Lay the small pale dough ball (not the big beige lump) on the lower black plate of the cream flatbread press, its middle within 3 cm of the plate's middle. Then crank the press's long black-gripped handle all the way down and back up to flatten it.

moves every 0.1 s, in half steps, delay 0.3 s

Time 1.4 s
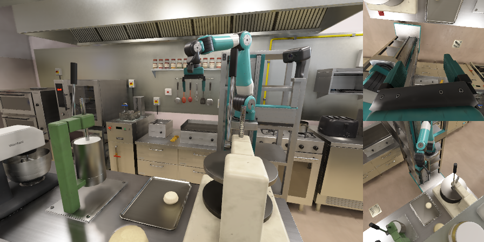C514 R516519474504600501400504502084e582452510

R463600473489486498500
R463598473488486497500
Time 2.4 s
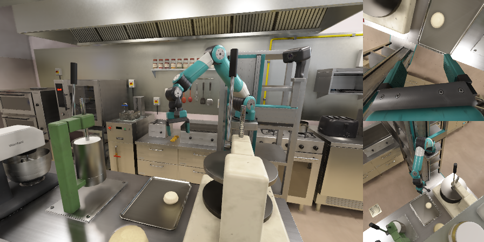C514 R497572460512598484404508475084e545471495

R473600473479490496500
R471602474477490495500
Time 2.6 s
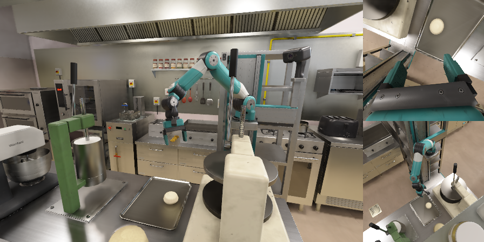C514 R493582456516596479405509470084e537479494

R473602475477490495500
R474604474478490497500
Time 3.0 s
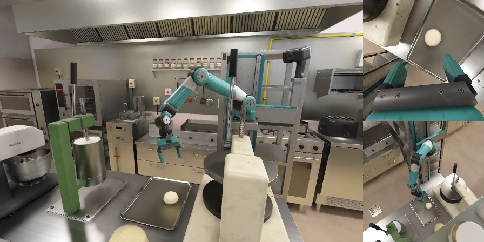C514 R487603451522591466408508461084e523499492

R485580483483494501500
R490558486487496501500
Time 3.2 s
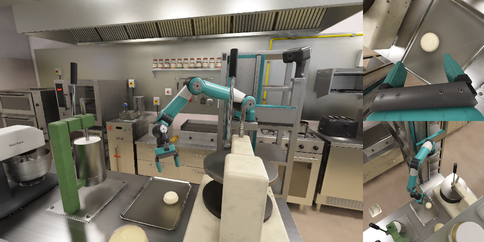C514 R485611449524589462409506458084e518511493

R493532493492498502500
R497514498
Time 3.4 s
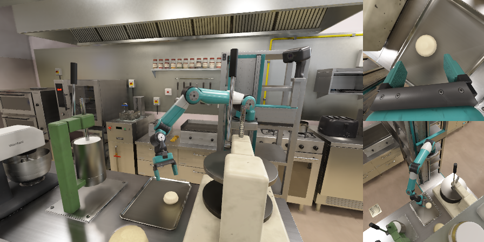C514 R483624446526585455411503454084e514524493

hold
R500500500500500500500
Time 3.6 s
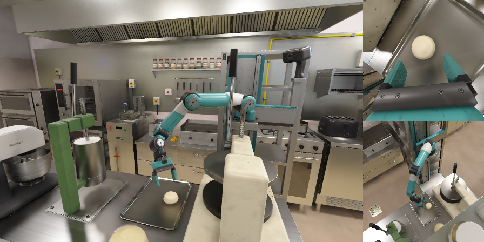C514 R482628445527584452412501453084e513532494

hold
R503504495498498499500
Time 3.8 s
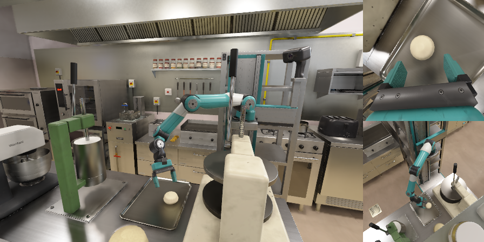C514 R482630445526583451412500453084e513535494

R508512488497496498500
R515526477493492496500
R523538465492488495500
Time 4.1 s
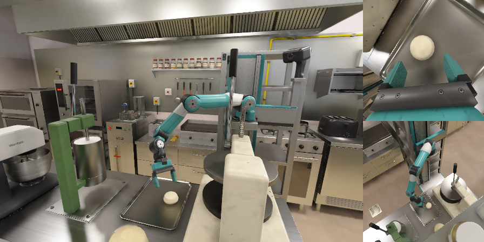C514 R482630445527583451412500452084e513535494

R527546463492486495500
R525544466493490496500
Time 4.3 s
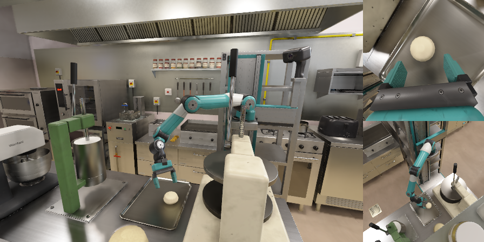C514 R482631443528582450413500451084e513537494

R516538475494496498500
R514534478
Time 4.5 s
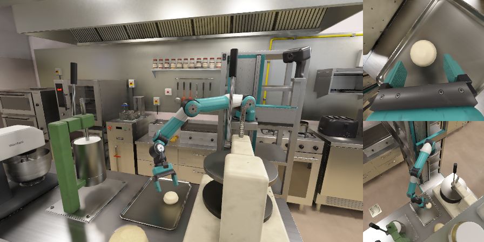C514 R484635440531580449415500448084e513543493

R508520488500500500500
R503508495
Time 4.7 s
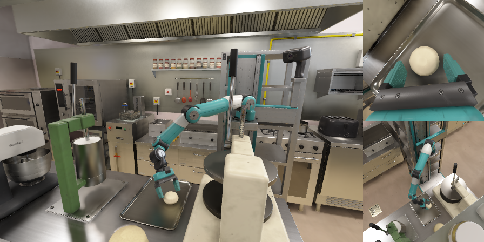C514 R487638437534579449417500445084e515551492

R500502500500500500472
hold
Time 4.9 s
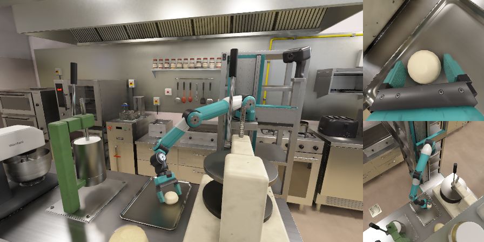C514 R489643434535578448417500444084e516557491

hold
hold
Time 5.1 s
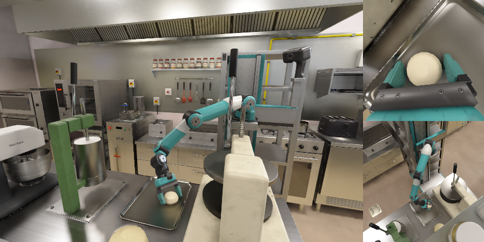C514 R489644434536578448417500444084e516558490

hold
hold
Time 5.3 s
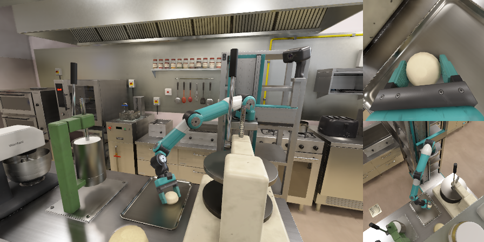C514 R489644433535578448417500444068e516558490

R506486499498498499500
R510470499498494499500
R515444495497490498500
R520424494496488495500
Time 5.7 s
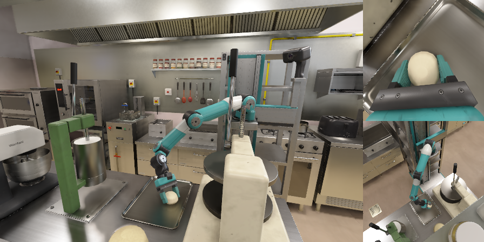C514 R489644433535578448417500444057e516558490

R523410494493484493500
R526404493493482493500
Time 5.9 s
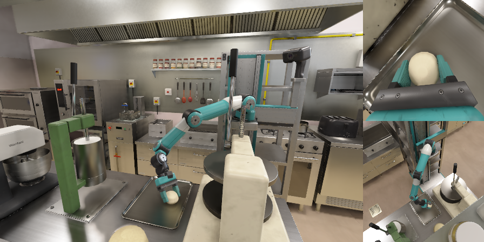C514 R490642433537577448418499442057e516555490

R535408490491480492500
R549412487489478491500
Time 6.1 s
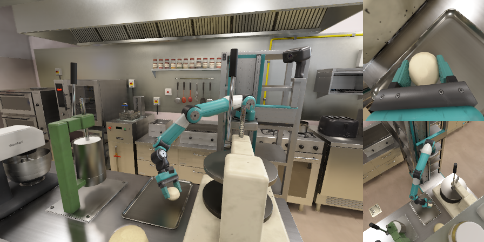C514 R492634433540576448421500439057e515547489

R564430482489476488500
R576444478490474486500
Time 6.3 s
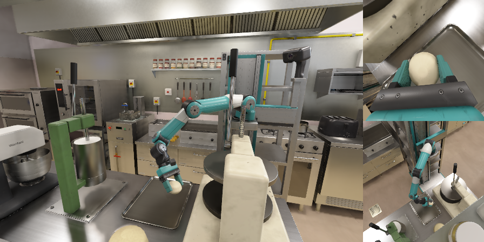C514 R494625432545573449425500434057e515540489

R582466477489474483500
R578482479490476486500
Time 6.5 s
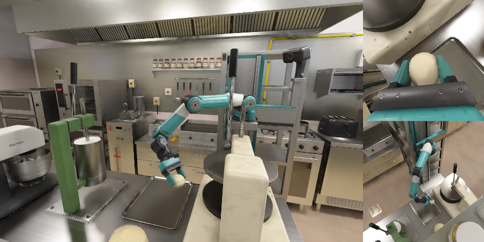C514 R499616431551570450430500429057e515534488

R562496486493480488500
R544496488495486492500
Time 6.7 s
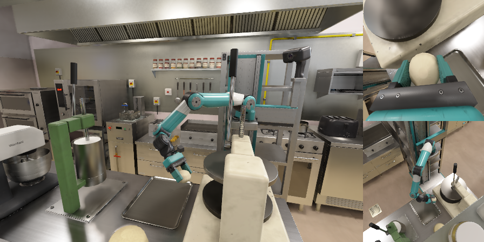C514 R507609428558566452437500422057e516530486

R520500494
hold
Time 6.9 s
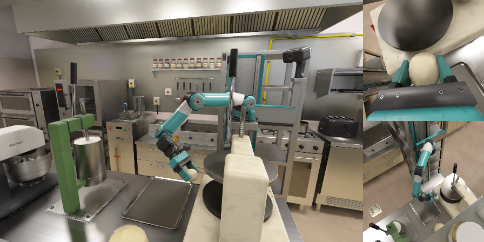C514 R515608426566561456444500417057e517530483

R500500500498500499500
hold
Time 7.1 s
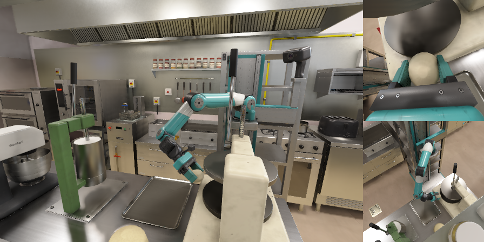C514 R519607425569559458448500415057e518532481

hold
R512500493499500497500
